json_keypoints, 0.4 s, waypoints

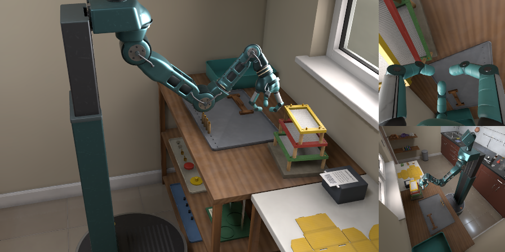R 581 -64 206, 5 1 -100, -61 79 -2, 33, tips 0 -24 137, 22 13 137, -21 12 137. Base. Camera -92 -1473 1056, 21 83 -52, 97 -24 0
{"arm": {"points": [575.6, -65.3, 325.5, 597.3, -84.7, 206.1, 565.0, -42.9, 205.1], "thumb": [0.0, -24.4, 136.7], "index": [21.8, 12.6, 136.7], "middle": [-21.4, 12.3, 136.8]}, "base": [0.0, 0.0, 0.000]}

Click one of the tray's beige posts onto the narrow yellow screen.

{"arm": {"points": [495.3, 66.4, 268.9, 519.5, 54.7, 149.0, 474.0, 81.6, 148.8], "thumb": [0.0, -24.7, 137.1], "index": [21.6, 12.8, 136.7], "middle": [-21.8, 12.5, 136.9]}, "base": [-0.1, 0.0, 0.000]}
